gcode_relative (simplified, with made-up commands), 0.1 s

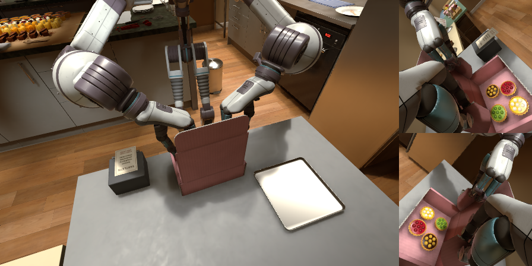R 792 -79 197, 21 3 -98, -6 100 2, 2, tips 22 46 153, 30 68 153, 6 70 153. L 757 99 198, 21 3 -98, -27 96 -3, 2, tips 22 -47 152, 29 -69 153, 6 -70 153. Base. Camera 1130 -43 610, -69 5 -72, 13 99 -6

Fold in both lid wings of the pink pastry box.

T1 G91 G1 X-4.4 Y-0.8 Z-1.9 A0.4 B-2.3 C0.1 S0.0
T1 M100 (thumb) 0.0 1.1 -0.4
T1 M100 (index) 0.1 -1.7 -0.7
T1 M100 (middle) 0.0 -1.7 -1.0
T2 G91 G1 X-4.4 Y-0.9 Z-1.9 A0.3 B-2.2 C-0.2 S0.1
